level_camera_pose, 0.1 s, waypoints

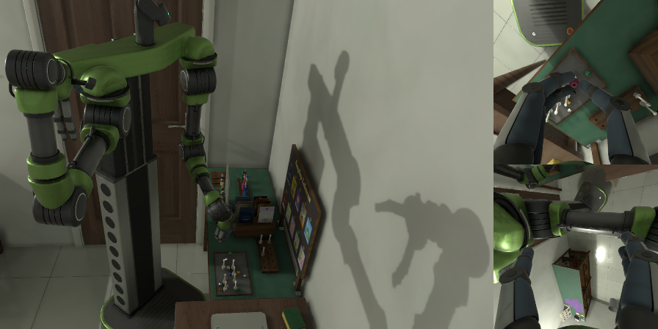R -394 497 907, 1 90 43, 8 43 -90, 126, tips 0 -75 146, 12 74 147, -12 74 147. L 16 1312 1311, -7 100 7, 68 0 73, 5, tips 0 12 146, 12 -10 147, -12 -11 146. Base. Camera 2165, 5 56 82, 100 -9 0
R401624477501590543508543410126t500500500i500500500m500500500 L504828578493600507568500573005t500500500i500500500m500500500 B500500500

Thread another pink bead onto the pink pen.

R402624477501591542508542410126 L512808608475596509559507581003t500498499i500501499m500502500
